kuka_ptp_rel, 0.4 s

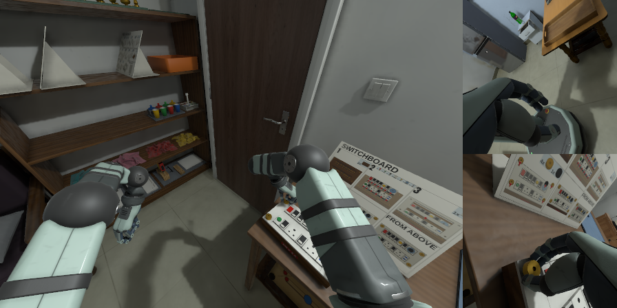R joints 115 8 12 72 69 -42 72, 497 -372 846, -1 0 -100, -54 -84 0, 21, tips 12 23 105, 20 56 105, 5 58 106, -8 34 49. L joints 113 -11 -30 60 -73 -81 -150, 495 239 880, 1 0 -100, 88 -48 1, 31, tips 13 -17 104, 19 -61 106, 5 -61 105, -8 -34 55. Torso joints 664. Base. Camera 141 -23 1413, 78 -21 -59, -26 -97 0

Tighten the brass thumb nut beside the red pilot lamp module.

R: GRIP(31.8)
R: SET_thumb({thumb_x 0.0, thumb_y -5.2, thumb_z 0.0})
R: SET_index({index_x 0.0, index_y 2.9, index_z 0.0})
R: SET_middle({middle_x 0.0, middle_y 2.4, middle_z 0.0})
R: SET_ring({ring_x 0.0, ring_y -0.8, ring_z 4.8})
L: GRIP(30.9)
